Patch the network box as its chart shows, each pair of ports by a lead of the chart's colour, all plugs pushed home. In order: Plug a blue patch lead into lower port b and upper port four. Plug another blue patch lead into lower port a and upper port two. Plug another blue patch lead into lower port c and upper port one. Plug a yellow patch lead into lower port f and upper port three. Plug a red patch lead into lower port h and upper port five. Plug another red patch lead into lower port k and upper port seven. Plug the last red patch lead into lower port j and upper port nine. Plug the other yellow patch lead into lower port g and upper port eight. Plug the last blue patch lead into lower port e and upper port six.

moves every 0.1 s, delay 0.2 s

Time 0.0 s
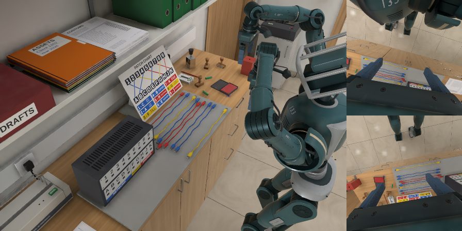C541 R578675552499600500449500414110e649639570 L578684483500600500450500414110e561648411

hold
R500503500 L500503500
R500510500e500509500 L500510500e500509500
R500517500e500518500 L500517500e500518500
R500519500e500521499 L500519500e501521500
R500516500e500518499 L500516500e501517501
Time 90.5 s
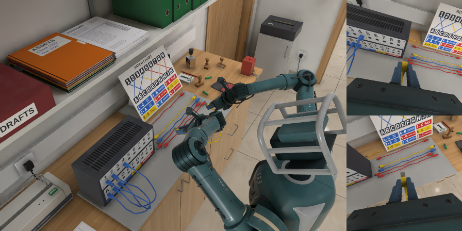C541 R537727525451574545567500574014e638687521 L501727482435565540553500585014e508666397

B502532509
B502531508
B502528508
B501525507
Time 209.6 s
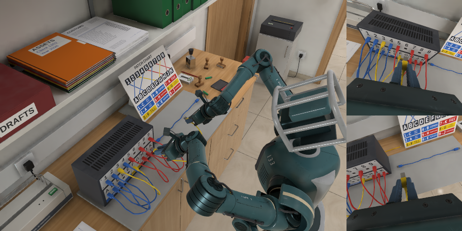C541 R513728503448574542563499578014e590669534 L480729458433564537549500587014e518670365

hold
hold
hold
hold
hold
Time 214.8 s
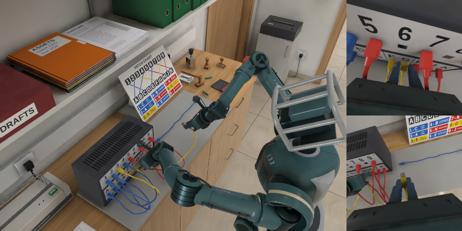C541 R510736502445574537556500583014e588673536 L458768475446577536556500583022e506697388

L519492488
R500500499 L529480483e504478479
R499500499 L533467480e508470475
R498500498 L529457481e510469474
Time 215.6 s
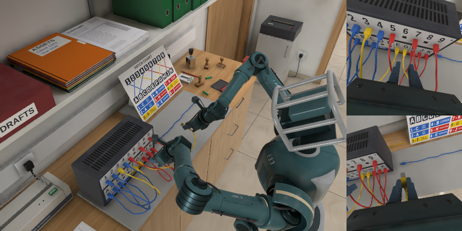C541 R509736501445575537556500583014e587673535 L476745462446576536555500583022e510681372

R458504470496499495500 L479477449502492502500e513498456
R455505468496499495500 L475482447502491503500e513504456
R455505468496499495500 L476484448502491503500e513507460
R459508474496500496500 L479487456501492503500e512507468
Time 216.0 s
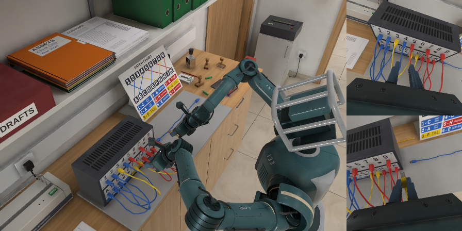C541 R493737489450580533555500583014e574676525 L470732442439573532546500589025e516676354

R466514483498500498500 L484491467500494502500e509506478
R474520495499499499500 L491494482500496501500
R481523505 L496497493
R486518509
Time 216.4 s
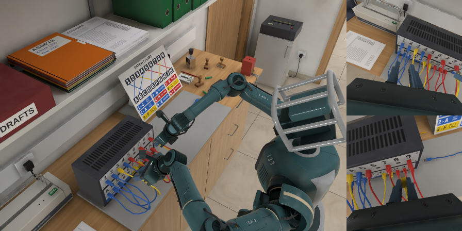C541 R476742479455584529555500584014e560683510 L461727425434570526537500593025e522679340

R490509507
R494503504 L500500499
R497501503
R498500501 L500500500
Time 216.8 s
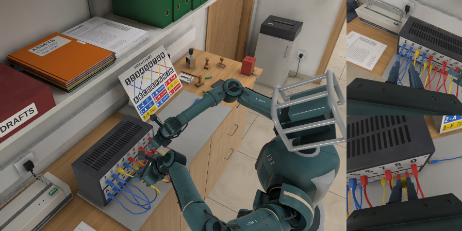C541 R470749482455585529554501584014e557690507 L461726424433570526536500593025e522680339

hold
R500500500
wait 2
R499500500
R497499500
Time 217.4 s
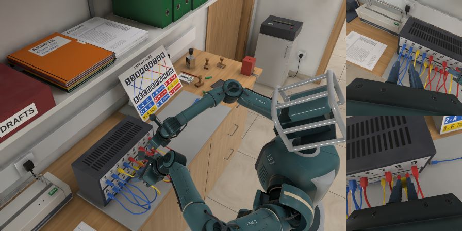C541 R469749483455584529554501584014e557690507 L461726424433570526536500593025e522680338

R495499500
R495499501
R495500502
R495500503
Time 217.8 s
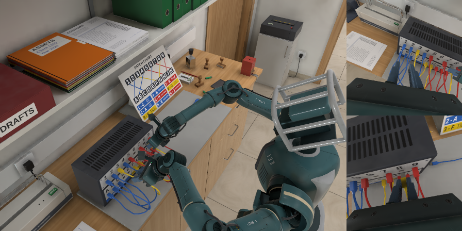C541 R468748483455584529554500584014e556691506 L461726424433570526536500593025e522680338

R495500504
R495500503
R495500504
R494500505
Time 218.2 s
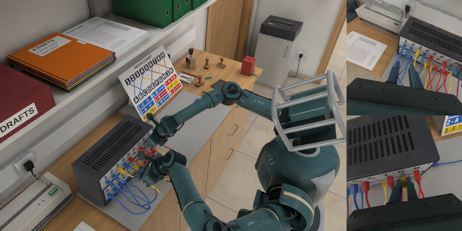C541 R466748484455585529554501584014e556692505 L461726424433570526536500593025e522680338

R493500505
R492500506
R491500507
R490500508
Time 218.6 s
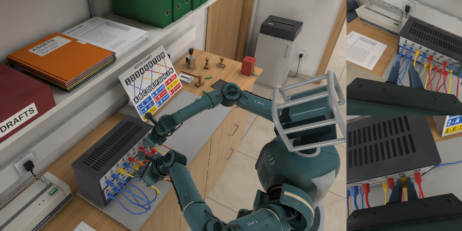C541 R465748484456585528554501584014e555693504 L461726424433570526536500593025e522680338

R493500506
hold
L498501501500500500500
hold
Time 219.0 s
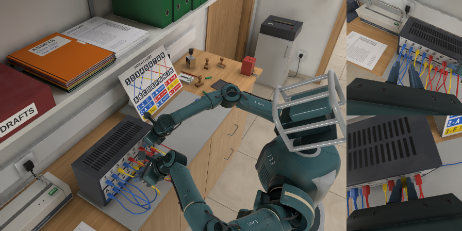C541 R464748485456585528554500584014e554694503 L461726424433570526536500593025e522680338

hold
R495500505
R496500504501500502511
R497500503
hold
R498500501500500501500
R498499500
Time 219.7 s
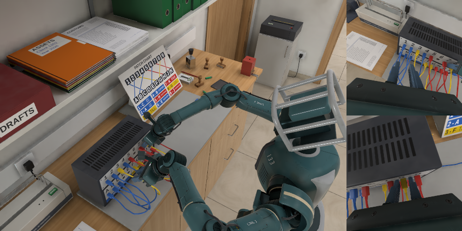C541 R464748486456585529554500584024e555694504 L461726424433570526536500593025e522680338

R502491498 L500501500500496500500
R508480494 L500501500500492500500
R519469493500501500500 L503500501500487500500
R528460495500503500500 L507499503500482499500
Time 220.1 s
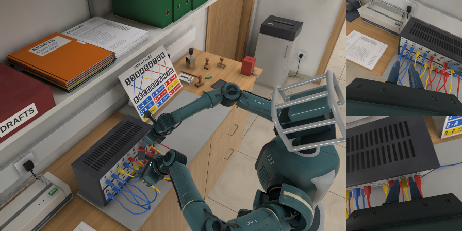C541 R465746485455585528554501584025e555692504 L461726424432570523532500595025e522679339

R536466509500507500500 L517499507499479497500e496481533
R542478524500511500500 L527500510499478496500e498479537
R545489535500513500500 L533500513500479495500e499482536
R545495540500514499500 L536501513500481494500e500485535
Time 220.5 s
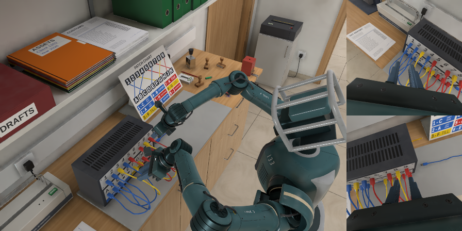C541 R478731486457584532560501580025e562681510 L466726426431572503505500600025e520674349

R544498541500515499500 L536501512501482494500
R545498542501515499500e532489529 L536501513501482494500
R545498542501515499500e534491527 L536501514501481494500
R544498542500515499500e535495526 L536501513502482494500
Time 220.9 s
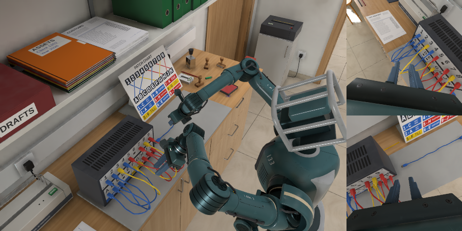C541 R498729503464584540576501565025e575675525 L482727431439577485475500597025e520667364

R543498540500514499500 L535501512503483494500
R540498537500513499500 L532500511503484495500
R531499529500511500500 L525500509502487496500
R521500520500508500500 L516501506501491498500
